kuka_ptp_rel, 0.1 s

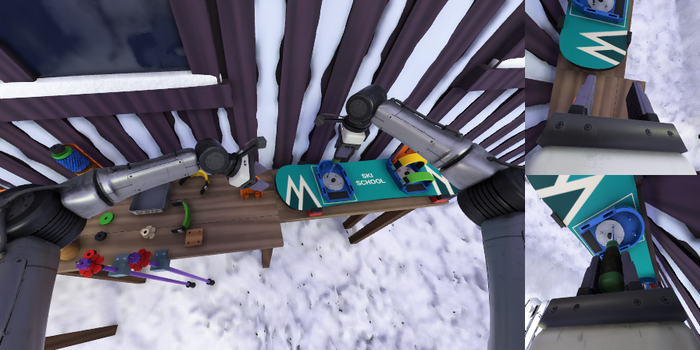R joints 87 44 -83 78 87 -95 139, 616 -319 220, 0 0 -100, 96 -26 0, 29. L joints 87 27 -94 95 109 -44 -32, 536 -35 207, 0 -71 -71, -100 0 0, 50. Torso joints 303. Base. Head -6 55. Camera 232 -8 662, 57 -6 -82, -11 -99 0

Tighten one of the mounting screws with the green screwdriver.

R: PTP_REL {A1 -0.11, A2 0.09, A3 0.16, A4 0.21, A5 -0.21, A6 -0.08, A7 2.50}
R: GRIP(0.4)
L: PTP_REL {A1 0.01, A2 0.02, A3 -0.01, A4 0.06, A5 -0.01, A6 0.01, A7 0.04}
